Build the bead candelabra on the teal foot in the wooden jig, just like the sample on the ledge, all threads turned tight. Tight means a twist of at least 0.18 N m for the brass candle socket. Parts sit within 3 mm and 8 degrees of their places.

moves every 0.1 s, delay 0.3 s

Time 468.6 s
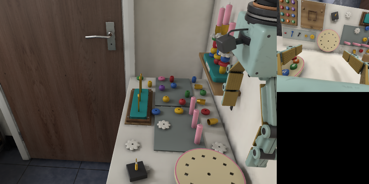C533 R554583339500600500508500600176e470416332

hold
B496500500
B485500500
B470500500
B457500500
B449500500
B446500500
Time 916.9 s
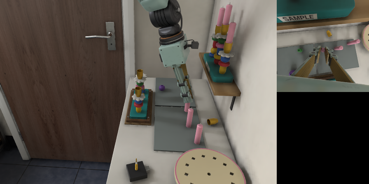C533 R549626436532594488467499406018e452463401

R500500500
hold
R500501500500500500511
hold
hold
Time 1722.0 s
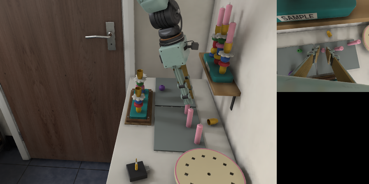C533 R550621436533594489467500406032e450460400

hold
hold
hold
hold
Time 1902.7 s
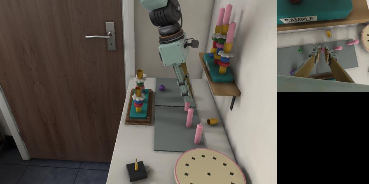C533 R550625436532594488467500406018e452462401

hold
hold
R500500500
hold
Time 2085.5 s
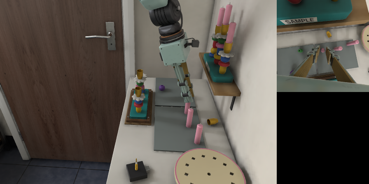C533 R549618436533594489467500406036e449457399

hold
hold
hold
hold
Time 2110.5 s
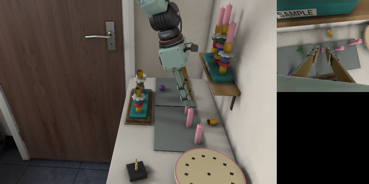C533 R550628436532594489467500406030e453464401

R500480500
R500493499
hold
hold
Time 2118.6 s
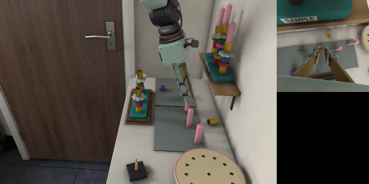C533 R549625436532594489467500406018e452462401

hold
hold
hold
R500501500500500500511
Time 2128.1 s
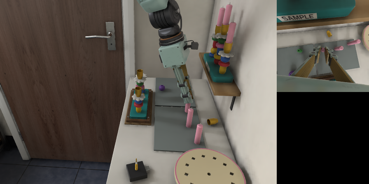C533 R549624436532594489467500406018e451461401

R500506500
hold
hold
hold
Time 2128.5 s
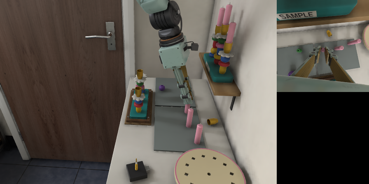C533 R549628436532594488466500406018e453464401

R500501500500500500511
hold
hold
hold
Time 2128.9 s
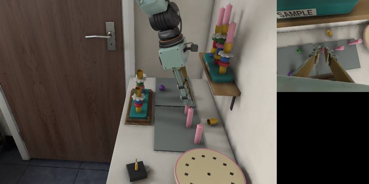C533 R549628436532594488467500406018e453464401

hold
hold
hold
R500483500
R500467500500500500506
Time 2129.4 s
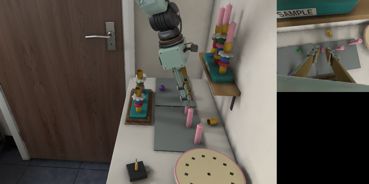C533 R549628436532594488467500406030e453464401

R499466500
R501480500
R501494499500500501500
R500497500
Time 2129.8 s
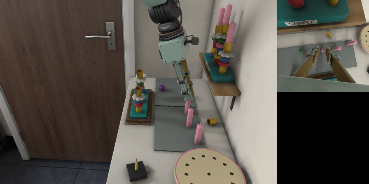C533 R549617436533594489467500406030e449457399

hold
hold
hold
hold
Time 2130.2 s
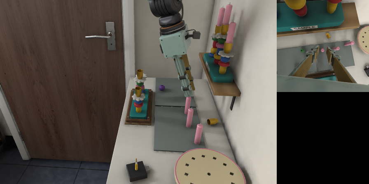C533 R549616436532594489467500406036e449456399

R500516500
R501530500
R501533500
R500522499
R499510500
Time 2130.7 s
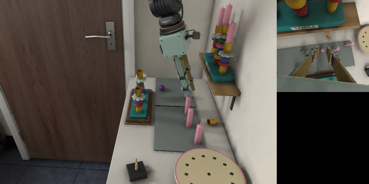C533 R550622436532594489467500406036e451460400

hold
hold
R500499500500500500478
hold
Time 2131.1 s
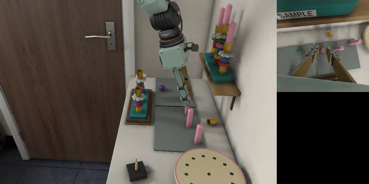C533 R549628436532594489467500406036e453464401

hold
hold
hold
hold
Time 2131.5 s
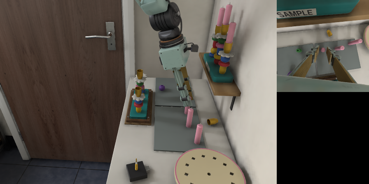C533 R549628436532594489467500406028e453464401

hold
R500500500500500500493
R500500500500500500504
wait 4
R500491500
R500484500
R499490500
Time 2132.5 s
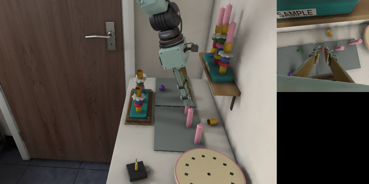C533 R549628436532594489467500406018e453464401

R500504500
R501512500
R501510500
R500506500
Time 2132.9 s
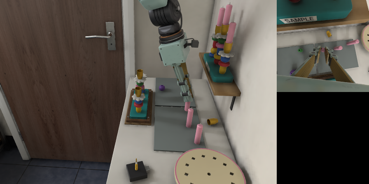C533 R549625436532594489467500406018e452462401

hold
hold
hold
R500501500500500500511
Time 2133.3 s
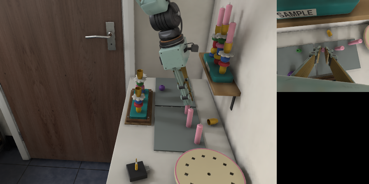C533 R549628436532594489467500406018e453464401

hold
hold
hold
hold
hold
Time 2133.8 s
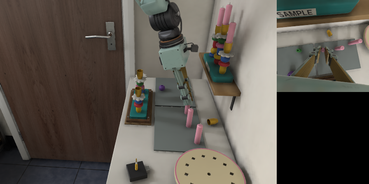C533 R549628436532594489467500406030e453464401

hold
R500483500
R500467500500500500506
R499466500
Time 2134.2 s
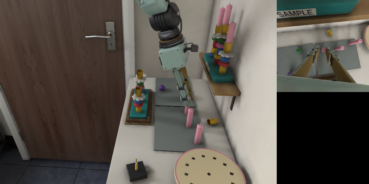C533 R549628436532594489467500406030e453464401

R500481500
R501494500
hold
R500499500
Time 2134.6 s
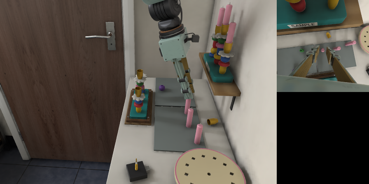C533 R549617436532594489467500406036e449457399

R500500500
hold
hold
hold
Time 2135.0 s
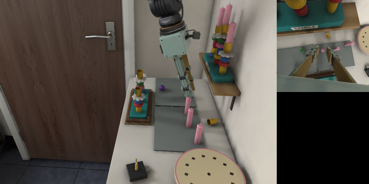C533 R549616436532594489467500406036e449456399

hold
R500515500
R500530500
R501533500
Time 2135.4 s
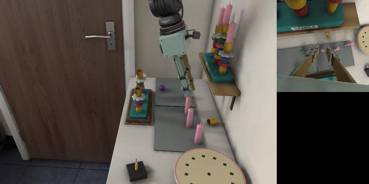C533 R549616436532594489467500406036e449456399

R500522500
R500509500
hold
hold
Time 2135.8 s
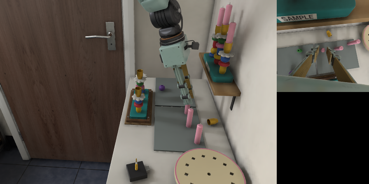C533 R550627436532594489467500406036e453463401

R499500500500500500478
hold
hold
hold
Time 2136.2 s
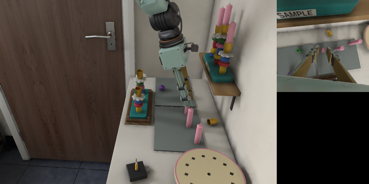C533 R550628436532594489467500406036e453464401

hold
hold
R500500500500500500493
R500500500500500500504
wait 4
R500491500
R500484500
R500490500
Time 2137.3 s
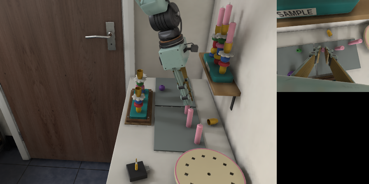C533 R549628436532594489467500406018e453464401

R500504500
R501512500
R500510500
R500506500
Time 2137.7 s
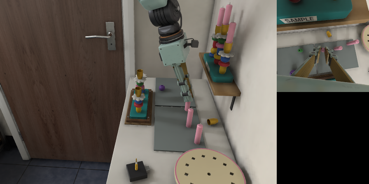C533 R549624436532594489467500406018e452462401

hold
hold
hold
R500500500500500500511
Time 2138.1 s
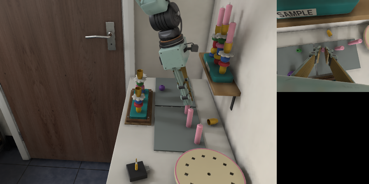C533 R549628436532594489467500406018e453464401

R500500500
hold
hold
hold
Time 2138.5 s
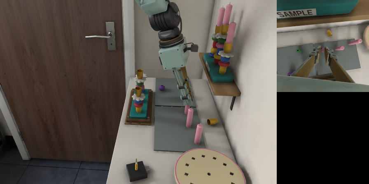C533 R549628436532594489467500406030e453464401

hold
hold
hold
hold
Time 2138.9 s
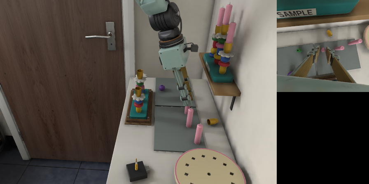C533 R549628436532594489467500406030e453464401

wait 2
R500483500
R500468500500500500506
R499467500
R501480500
R501493500
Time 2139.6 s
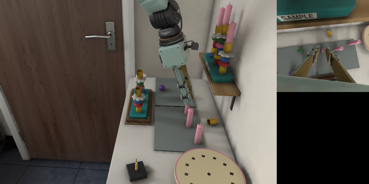C533 R549621436533594489467500406030e450459400

hold
R500500500
R500500500
hold
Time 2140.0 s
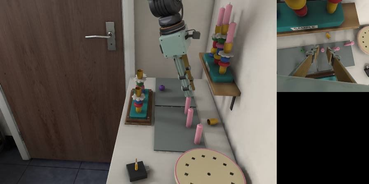C533 R549616436532594489467500406036e449456399

hold
hold
hold
R500515500
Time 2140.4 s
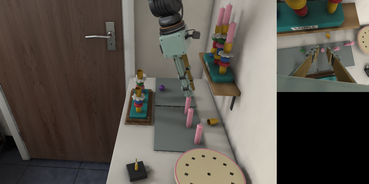C533 R549616436532594489467500406036e449456399

R500530500
R501533500
R500523500
R500510500
hold
